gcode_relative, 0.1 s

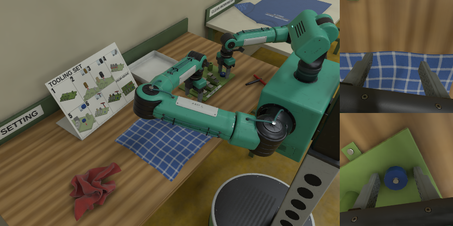R 512 -327 25, 0 0 -100, -92 40 0, 54. L 486 34 112, 1 0 -100, -97 23 -1, 73. Base. Camera -62 946 1023, 43 -58 -69, -80 -60 -1

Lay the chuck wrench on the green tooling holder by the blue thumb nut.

T1 G91 G1 X-0.1 Y0.0 Z8.1
